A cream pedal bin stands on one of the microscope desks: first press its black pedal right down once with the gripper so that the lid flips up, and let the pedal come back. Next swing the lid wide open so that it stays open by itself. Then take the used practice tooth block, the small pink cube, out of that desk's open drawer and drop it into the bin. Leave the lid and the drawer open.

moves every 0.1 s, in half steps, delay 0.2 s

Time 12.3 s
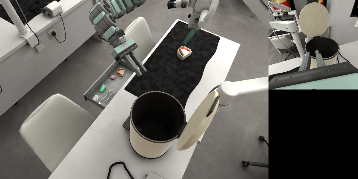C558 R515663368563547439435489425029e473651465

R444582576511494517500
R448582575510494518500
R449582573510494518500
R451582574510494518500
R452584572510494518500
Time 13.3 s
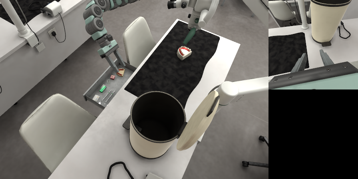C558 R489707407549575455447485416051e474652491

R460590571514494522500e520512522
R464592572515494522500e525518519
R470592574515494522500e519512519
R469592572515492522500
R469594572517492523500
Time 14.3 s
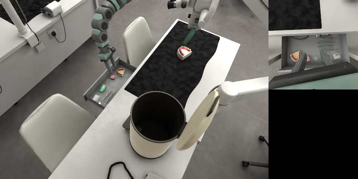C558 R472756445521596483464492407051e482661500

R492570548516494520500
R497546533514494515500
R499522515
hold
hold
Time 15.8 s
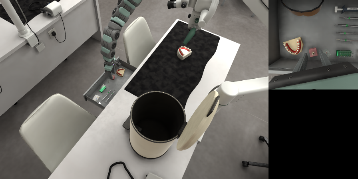C558 R469791455505600499473500404044e487678488

R501518498
hold
hold
R500498500500500500460
R500500500500500500460
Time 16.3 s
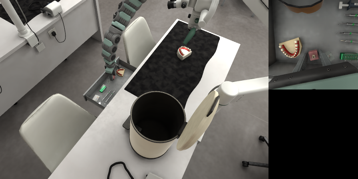C558 R470796455504600499473500404044e489680485

R500500500500500500460
hold
R498500499500500500463
hold
R500500500
hold
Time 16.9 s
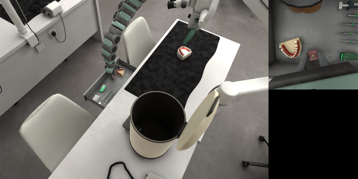C558 R470796455504600499473500404031e488680485

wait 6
R498500499
hold
hold
hold
R498482499
R496460499
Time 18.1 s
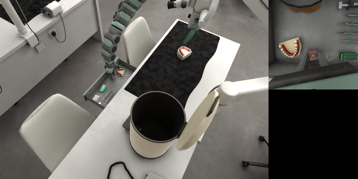C558 R470796455504600499473500404031e488680485

R497436501498500499500e494468542
R497420501
R498416506
R497422503
R499440502
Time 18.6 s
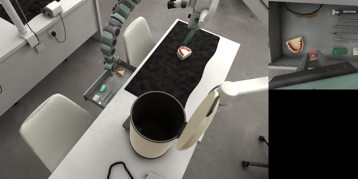C558 R469779455503600498473499404031e486671495

R501460504
R500480500
hold
hold
hold
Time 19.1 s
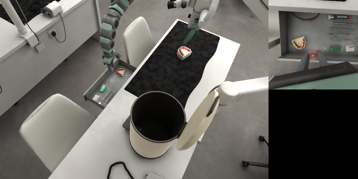C558 R468769455504600498473499404031e484664498

R501484479497500497500
R503468456490500492500
R508446435486500487500
R516430431484500484500
R520418424483500483500
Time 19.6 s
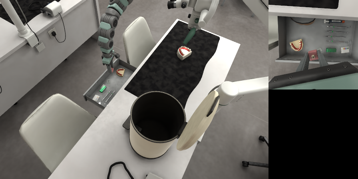C558 R469763447509599492472495404031e482662497

R525414422481500483500
R526414424483502483500e494484487
R532414426484500484500
R534414427484500484500
R532414426484500484500
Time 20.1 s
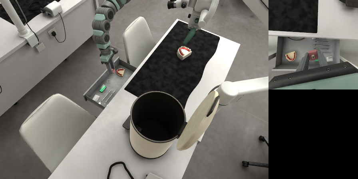C558 R476741428522595478471485406031e480655494

R534416427484502484500
R536416428486500487500
R537416424486500487500
R539418425486500487500
R541420425486500487500
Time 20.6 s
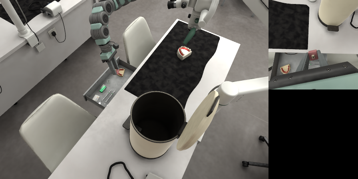C558 R485718409533588466468476408031e477653487

R542418422488500487500
R542420423489500488500
R543426426489500490500e489492447
R543428424489502490500e479478450
R544428422489502490500e479474446
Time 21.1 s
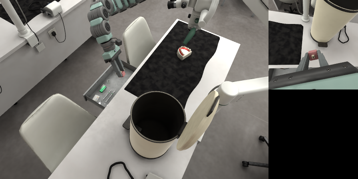C558 R496698389541580457465470411031e475652474

R547430419488500492500e488482437
R551436420490500492500
R550438418492502493500
R551440416492502493500
R553448415493500495500
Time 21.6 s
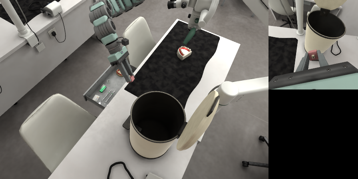C558 R508680368546573450462465414031e472647456

R555456415493500495500
R557464410495502496500
R559476410496502499500
R561496411496502501500
R559516415
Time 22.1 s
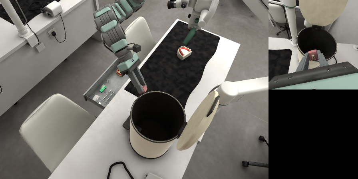C558 R523669345549569447460464416031e478644432

R550544430
R537562449497504501500
R521564471496504499500
R508550488
R497528497
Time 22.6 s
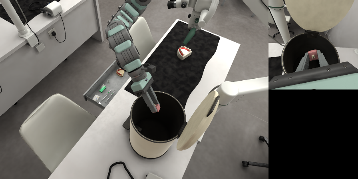C558 R535680328549568445459462417031e489648420

R498510499
hold
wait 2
R497498501500500500540
R497496503500500500540
R496494505500500500540
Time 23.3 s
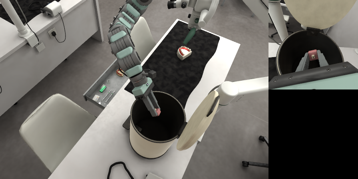C558 R535683328549567444459462417031e490650421

R494488506500500500540
R487474512500500500540e482484509
R480460521500500500540e472476514
R470440530500500500540
R466420537500500500540
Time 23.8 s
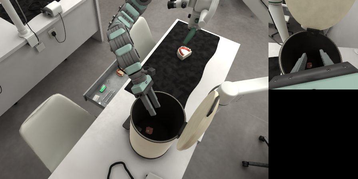C558 R533679330549567444459461418059e486647423

R463412540498500499537
R465420539
R474438531501498498500
R482458521
R492478510
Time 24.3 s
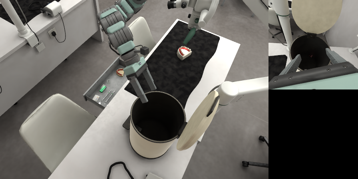C558 R524659340548567443458460418104e477638428

hold
hold
hold
hold
R500498500
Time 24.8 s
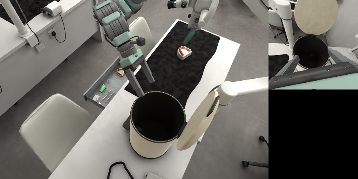C558 R523656342549567444459461418110e475637427

R502498501
hold
hold
hold
hold
hold
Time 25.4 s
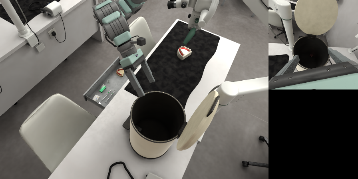C558 R523655342549567444459461418110e475637427

hold
hold
hold
hold
hold
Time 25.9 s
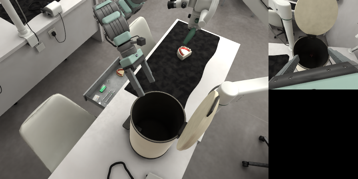C558 R523655342549567444459461418110e475637427

done
